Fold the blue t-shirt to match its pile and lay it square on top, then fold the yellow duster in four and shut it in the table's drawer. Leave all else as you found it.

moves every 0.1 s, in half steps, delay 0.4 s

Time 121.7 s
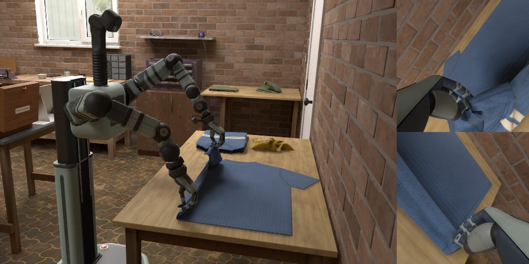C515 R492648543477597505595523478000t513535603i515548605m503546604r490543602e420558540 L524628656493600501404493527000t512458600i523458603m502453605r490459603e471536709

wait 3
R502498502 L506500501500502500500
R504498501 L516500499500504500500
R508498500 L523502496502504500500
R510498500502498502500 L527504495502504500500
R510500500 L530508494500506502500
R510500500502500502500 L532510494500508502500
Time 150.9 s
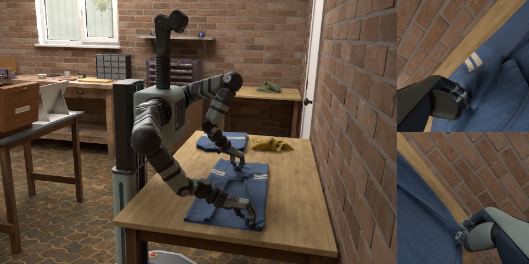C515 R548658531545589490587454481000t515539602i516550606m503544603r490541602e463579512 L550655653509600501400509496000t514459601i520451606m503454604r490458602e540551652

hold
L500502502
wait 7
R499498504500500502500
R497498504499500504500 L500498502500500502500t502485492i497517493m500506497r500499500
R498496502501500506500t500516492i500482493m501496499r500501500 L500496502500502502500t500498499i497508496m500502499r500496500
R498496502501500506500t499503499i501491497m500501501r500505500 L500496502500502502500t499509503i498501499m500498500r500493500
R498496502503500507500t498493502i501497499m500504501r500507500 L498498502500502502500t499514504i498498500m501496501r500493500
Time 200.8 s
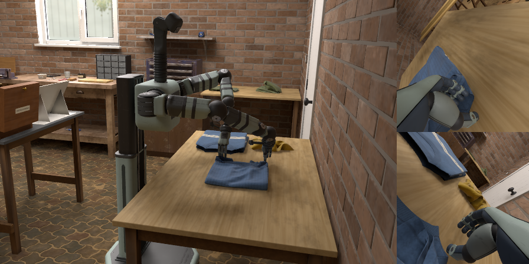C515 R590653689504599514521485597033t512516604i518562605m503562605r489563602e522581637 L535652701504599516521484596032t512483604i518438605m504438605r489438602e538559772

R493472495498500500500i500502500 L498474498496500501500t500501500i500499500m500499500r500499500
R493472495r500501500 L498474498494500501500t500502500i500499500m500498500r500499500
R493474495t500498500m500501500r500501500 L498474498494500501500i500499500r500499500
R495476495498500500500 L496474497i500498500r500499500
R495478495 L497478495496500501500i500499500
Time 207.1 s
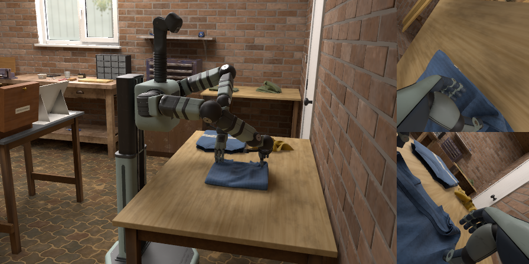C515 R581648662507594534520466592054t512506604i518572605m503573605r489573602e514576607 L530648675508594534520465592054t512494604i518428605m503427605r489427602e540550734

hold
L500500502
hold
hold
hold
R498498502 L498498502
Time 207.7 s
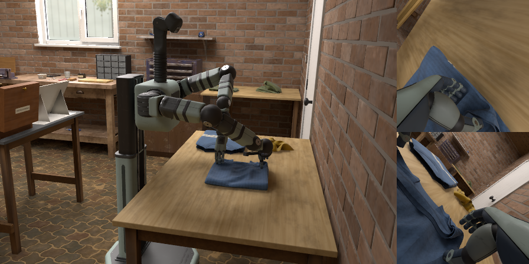C515 R581651664508593536520463591054t512506604i518572605m503573605r489573602e515580608 L530650678509593536520462590054t512494604i518428605m503427605r489427602e540551734

R499498506 L499498506
R500498512 L500498510
R501498518 L501500515
R502498521 L502500519
R502500523 L502500521
R501500525 L502498523
R503498525 L503498525
R503498527 L503500525e503504525
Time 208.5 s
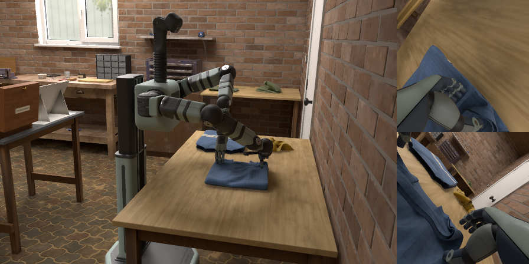C515 R582651666508593536520463591054t512506604i518572605m503573605r489573602e516581610 L531650679509593536520463591054t512494604i518428605m503427605r489427602e540550736

R503500529 L503500525e503506525
R504500531 L503500527
R505498529 L505500527
R505498529 L505500527500498500500
R503498529 L503500527
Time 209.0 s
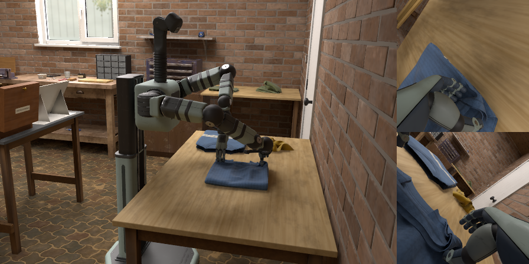C515 R583651672508593536520463591054t512506604i518572605m503573605r489573602e517581614 L532650686509593536520463591054t512494604i518427605m503427605r489427602e541550742

R503498529 L503500527
R503498529 L505498525
R503498527 L503498525
R503498525 L503500525
R501500525 L504500521
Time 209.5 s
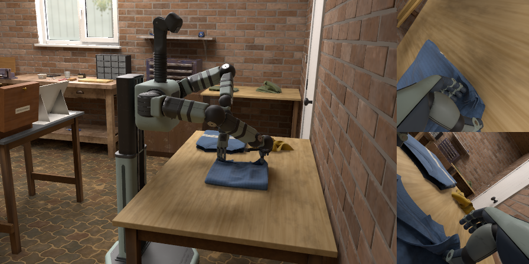C515 R585651680508593536520463591054t512506604i518572605m503573605r489573602e519583619 L533650693508593536519463591054t512494604i518427605m503427605r489427602e541550749

R502500523 L502500519
R501498518 L501500516
R501496515 L501498515
R500498512 L500498512
hold
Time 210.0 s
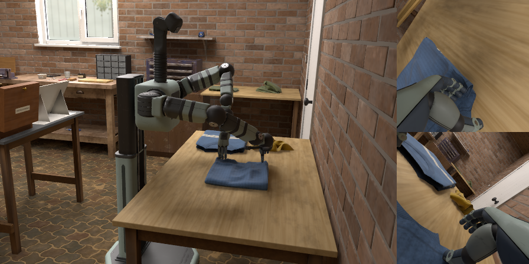C515 R587651688508593536520463591054t512506604i518572605m503573605r489573602e520584625 L535650700508593536519463591054t512494604i518427605m503427605r489427602e540550755

R498498502
hold
hold
hold
L498500500500500502500
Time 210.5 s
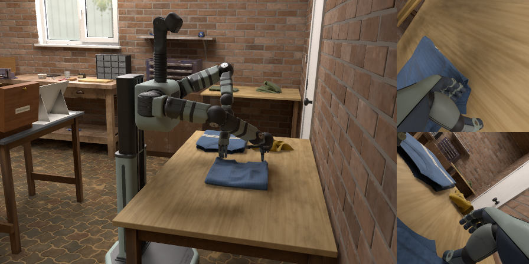C515 R587651692508593536520463591054t512506604i518572605m503573605r489573602e521586628 L536650703508593536519463591054t512494604i518427605m503427605r489427602e539549758

R496498497
R494498497
L498498500
hold
hold
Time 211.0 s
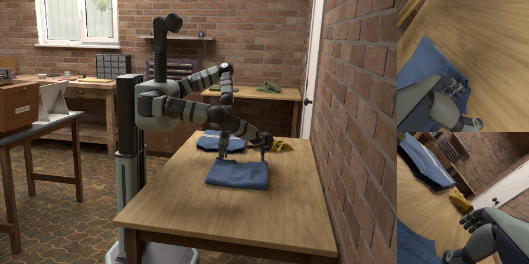C515 R588651692508593536520463591054t512506604i518572605m503573605r489573602e521586628 L536650703508593536520463591054t512494604i518427605m503427605r489427602e539549758

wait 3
R496480499 L496482499m500501500
R496462497498500502500t500501500i500499500m500499500r500499500 L496464499496500499500t500499500i500501500m500502500r500501500e489486516
R497458495496500501500 L495462495494500499500t500496500i500502500m500501500e490488522
R495468493494500501500t500502500i500498500m500498500r500498500 L495468493494502501500t500498500i500501500m500501500r500502500
R495478483494500501500t500504500i500498500m500499500r500495500 L495478483496502501500t500497500i500501500m500501500
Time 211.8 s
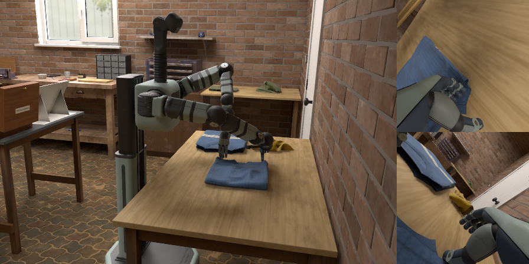C515 R587651691508593536520463591054t512506604i518572605m503573605r489573602e521585628 L536650703508593536520463591054t512494604i518427605m503427605r489427602e539550759

R494486468494500501500t501509500i500495500m500498500r500498500 L494486470494500501500t500493500i500504500m500503500r500502500
R489490451494500501500t500502500i500499500m500499500e492486468 L489490453493500503500t500499500i499500500m500501500
R485488438494500501500t500499500i500499500m500498500r501500500e492484458 L486490436491500502500t500495500i500503500m500502500
R482490423493498503500i500501500 L481490421492500500500t500502500i500501500m500501500r500501500
R481490411493498503500t500499500i500499500m500498500r500499500 L479492410492500500500r500501500
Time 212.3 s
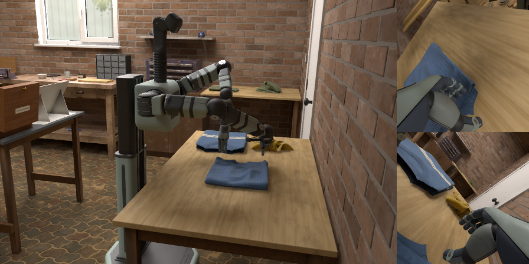C515 R587643690507594532520467592050t512508604i518571605m503571605r489571602e521577625 L535642701508594532521467592050t513492604i518429605m503429605r489429602e537546762

R478496402494500501500 L478498404491500502500m500501500
R480496401494500501500t500501500 L480496401491500502500t500501500r500501500
R481498407494500501500r500499500 L481496407494500501500e504518425
R480498415494500501500 L480498413494500501500r500501500
R481500419494500501500m500499500r500499500 L479502419494500501500t500499500i500501500m500501500
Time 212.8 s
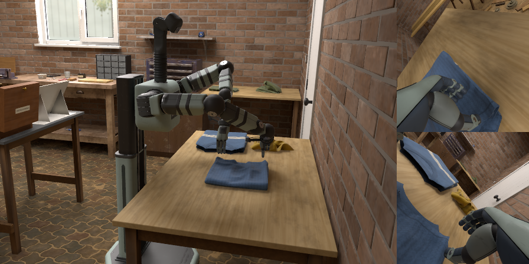C515 R584641671505596526520473594046t513510604i518569605m503569605r490570602e517570614 L532640683506597525521474594045t513489605i518432605m503431605r489430602e539546750

R482502423495500503500m500499500r500499500 L480504423494500499500r500501500
R482504423496500501500t500501500i500499500 L482504425494500499500t500496500i500502500m500501500
R484506426496500501500 L483506428494500501500t500499500i500501500m500501500r500501500
R483508430496500501500m500499500 L485508430
R484510434496500501500 L484508434496500501500
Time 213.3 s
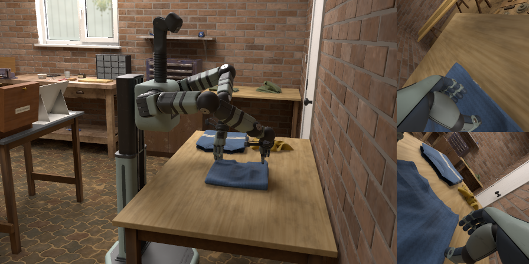C515 R579641646505598521521478595045t513511604i518568605m503568605r490568602e511566602 L526640657504598520522480596045t513489605i518432605m503432605r489431602e539550729

R485508438 L485508438e483526450
R487508442498500500500r500499500 L487510442e483530452
R486510448496500499500 L487510449498500500500
R486510455 L488508455
R489508463 L489508461
